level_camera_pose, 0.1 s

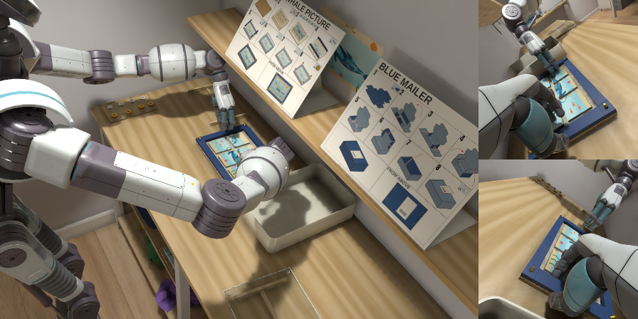R 106 1300 1288, -1 100 1, -48 -2 88, 27, tips 21 34 153, 33 81 155, 9 81 155. L 2 1264 1566, 2 100 -2, -46 3 89, 32, tips 21 -32 153, 34 -84 155, 10 -84 154. Base. Camera 1342, 4 68 73, 100 -5 0
R527825572499600501452498588027t500500500i500500500m500500500 L500816641502600498454503589032t500500500i500500500m500500500 B500500500

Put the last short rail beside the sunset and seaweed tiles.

R527825572499600501452498588032t500498500i500502499m500503500 L501816641502600498454503589032t499500500
